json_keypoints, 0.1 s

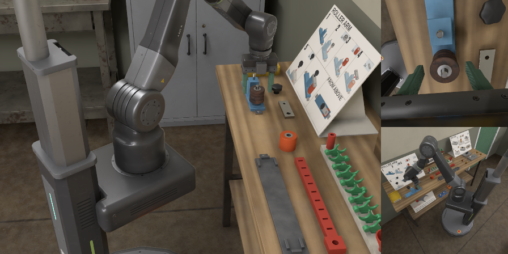R 540 36 69, 0 0 -100, 85 -53 0, 72. Base. Camera -466 -988 888, 48 67 -56, 81 -59 -2
{"arm": {"points": [540.2, 35.2, 189.2, 500.8, 60.0, 69.3, 579.3, 11.1, 69.1]}, "base": [0.0, 0.0, 0.000]}

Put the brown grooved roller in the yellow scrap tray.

{"arm": {"points": [540.2, 35.6, 170.5, 500.8, 60.2, 50.5, 579.3, 11.3, 50.4]}, "base": [0.1, 0.1, 0.000]}
